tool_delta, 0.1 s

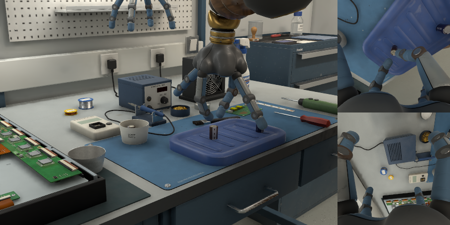R -95 78 1396, 0 100 0, -24 0 -97, 195, tips 0 -110 179, 109 0 179, 0 109 179, -109 0 179. L 116 276 960, -6 100 6, 76 0 65, 17, tips 0 18 179, 146 0 158, 0 -18 179, -146 0 158. Camera 1168, 0 27 96, 100 1 0

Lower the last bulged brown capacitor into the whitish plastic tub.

R500500500 L499500515500500500502t500501500i500500500m500499500r500500500
